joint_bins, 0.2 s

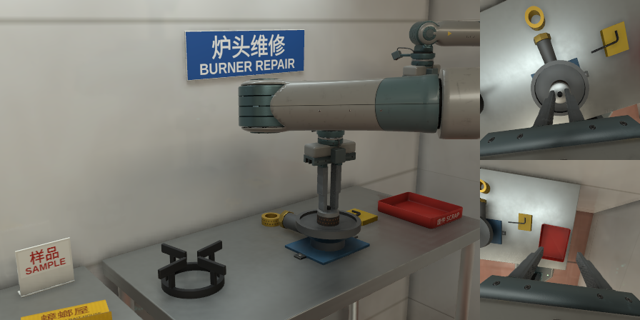R joints 108 48 -99 105 -77 91 -124, 586 -279 289, 0 0 -100, 0 -100 0, 84. L joints 88 36 -97 111 -95 83 -116, 555 151 119, 0 0 -100, -20 -98 0, 24. Torso joints 726. Base. Camera -298 1096 559, 77 -59 -24, -61 -79 -2

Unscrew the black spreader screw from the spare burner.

129 128 129 127 129 129 128 167 133 128 124 128 131 125 46 49 125 128 128 128
